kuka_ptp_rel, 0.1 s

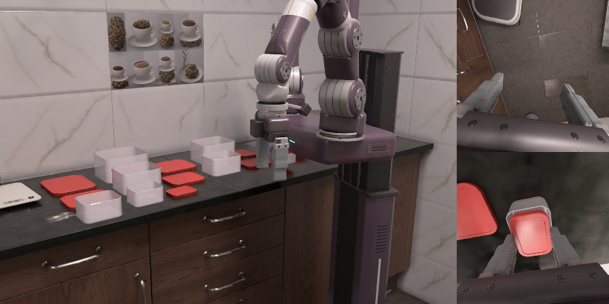R joints 110 31 40 92 -15 26 155, -73 -488 911, -6 17 -98, -94 -33 0, 56. L joints 33 11 15 115 0 39 -33, 334 365 1095, 0 0 -100, 0 100 0, 94. Torso joints 801. Base. Camera 737 1359 1411, -28 -93 -25, -96 29 0

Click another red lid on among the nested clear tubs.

R: GRIP(68.9)
